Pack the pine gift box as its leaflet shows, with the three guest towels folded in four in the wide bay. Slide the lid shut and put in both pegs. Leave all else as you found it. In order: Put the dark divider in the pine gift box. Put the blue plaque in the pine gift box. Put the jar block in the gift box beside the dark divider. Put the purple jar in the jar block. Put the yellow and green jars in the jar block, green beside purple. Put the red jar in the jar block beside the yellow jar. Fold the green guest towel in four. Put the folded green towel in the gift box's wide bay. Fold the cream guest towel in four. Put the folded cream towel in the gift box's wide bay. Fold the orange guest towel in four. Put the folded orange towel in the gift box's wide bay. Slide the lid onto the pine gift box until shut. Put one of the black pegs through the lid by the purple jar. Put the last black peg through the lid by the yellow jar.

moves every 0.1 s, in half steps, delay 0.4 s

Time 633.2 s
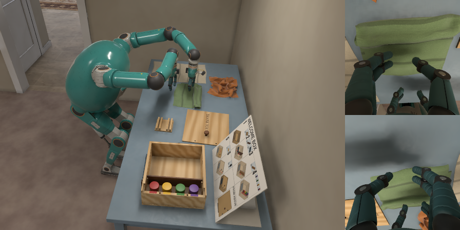C540 R506758635502600501521499598041t500471646i512529647m488529647e484703562 L538755633499600501479501402041t500530646i512471647m488471647e503694698

hold
hold
B501500500
B510500500
B525500500
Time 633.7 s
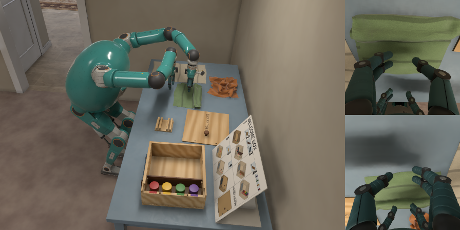C540 R504758638502600502513498599041t500471646i512529647m488529647e485704564 L536756631498600501486501401041t500530646i512471647m488471647e503694697

B537500500
R510506499 B540500500
B533500500
B517500500
hold
hold
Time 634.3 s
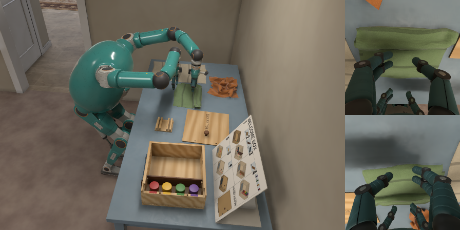C540 R513757636502600502513498599041t500471646i512529647m488529647e494704563 L545755630498600501486501401041t500530646i512471647m488471647e512694695

hold
hold
hold
hold
hold
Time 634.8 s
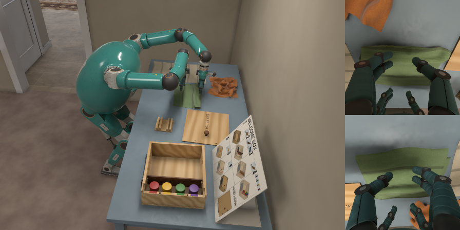C540 R522758635502600502513498599041t500471646i512529647m488529647e503704562 L554755629498600501486501401041t500530646i512471647m488471647e520694694

R500508500 L500508500
R502518500 L500518500
R502524502 L500524498
R502528502 L500528498
R502532502 L500532498
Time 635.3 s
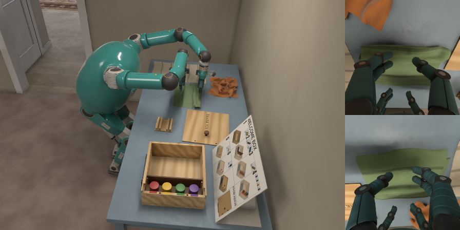C540 R522758635502600502513498599041t500471646i512529647m488529647e502704562 L554755629498600501486501401041t500530646i512471647m488471647e520694694

R502534502 L500532498
R502532502 L500530498502500500500
R502530502 L500528500
R502524502 L500522500
R500518500 L500518500
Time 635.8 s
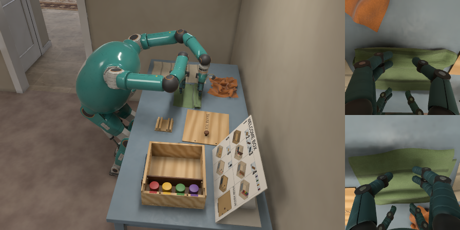C540 R523764636502600502513498599041t500471646i512529647m488529647e503708562 L554762628498600501486501401041t500530646i512471647m488471647e521697694

R500510500
hold
Rt500499500 L502506500
Ri500501501
Lt500501500
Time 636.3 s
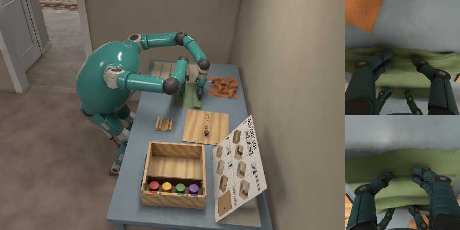C540 R523771636502600502513498599041t500470646i512528646m488529647e504711563 L554769628498600502486502401041t500530646i512471647m488471647e522700693

hold
Lt500499500m500501500
Rt500506499i500497500m500496500 L500508500t500495499i500503499m500504499
Rt500511497i500493498m500492498 Lt500491498i500507499m500507499
Rt500514496i500490498m500489498 Lt500488497i500509498m500509498
Rt500514496i500489498m500489497 Lt500488497i500509499m500510498
Rt500509498i500492499 Lt500490497i500509498m500509498
Rt500504500i500495500m500495500 Lt500494499i500506500
Rt500499502i500499501m500498501 Lt500499500m500503500
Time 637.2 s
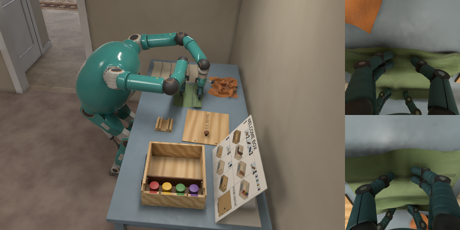C540 R523771636502600502513498599031t500476644i512525645m488524646e504712562 L554769628498600502486502401033t500524644i512474646m488475646e522701693

Rm500500501 Lt500502502i500501501m500501501
Rt500496502i500502502m500502501 Lt500503502i500499501m500499501
Rt500495503i500505503m500504502 Lt500501501i500500501m500500501
Rt500493503 Lt500499500i500501501m500501500
Rt500496502i500502502m500502502 Lt500497500i500502501m500503500
Rt500503500i500499501m500498500 Lt500492497i500507498m500507498
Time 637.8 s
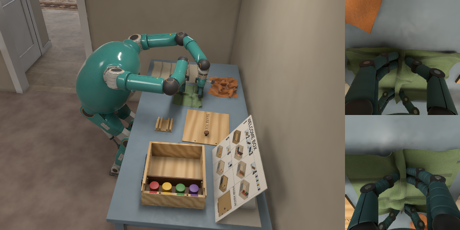C540 R523772636502600502513498599013t500486643i512515644m488516645e504712562 L554769628498600502486502401014t500515643i512484644m488484645e522701693

Rt500509497i500495499m500493498 Lt500490497i500508498m500509498
Rt500511496i500493498m500492497 Lt500493498i500506499m500506499
Rt500511496i500492498m500492498 Li500504500
Rt500507498 Lt500498500
Rt500507497i500493498m500494498 Lt500497499i500504499m500504499
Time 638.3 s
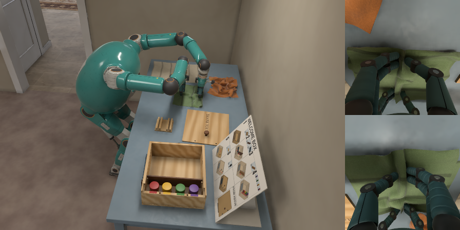C540 R523771636502600502513498599016t500484645i512516645m488517646e504712562 L554769628498600502486502401007t500511642i512487644m488487644e522701693

Rt500512495i500489497m500490497 Lt500495499i500505499m500505499
Rt500513494i500488496m500489496 Lt500493497i500507498m500506498
Rt500514494i500487496 Lt500487494i500511496m500511496
Rm500489496 Li500511496
Rt500514493 Lt500487494i500511496m500511496
Ri500486495m500489495 Lt500487493i500511496m500511495
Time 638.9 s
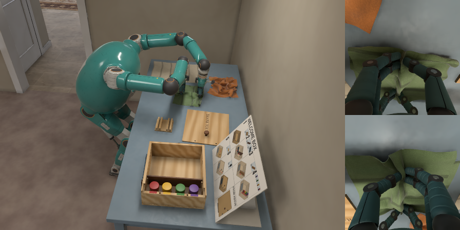C540 R523771636502600502513498599004t500491642i512513644m488511644e504712563 L554769628498600502486502401002t500508642i512489644m488490644e522701693

Lt500486493
Li500512495
hold
hold
Lm500512495
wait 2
R500498498 L502496500
R500488498 L504488500
R498480500 L504480500
R496476500t500513494m500489496 L504476500
R496474500 L504474500
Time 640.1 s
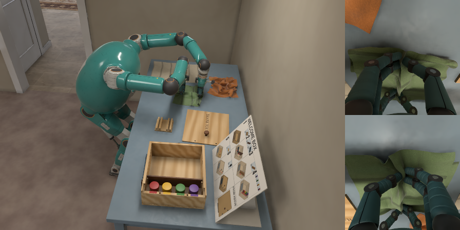C540 R523771636502600502513498599002t500492643i512513645m488509645e504712563 L554769628498600502486501401000t500507642i512491644m488492645e522701693

R498472500 L504472500
R498472502t500514493i500489496m500488495 L504472500
R496474502e498480502 L504472500
R496476500e498482502 L504476500
R498476500m500487494e498486500 L504476500
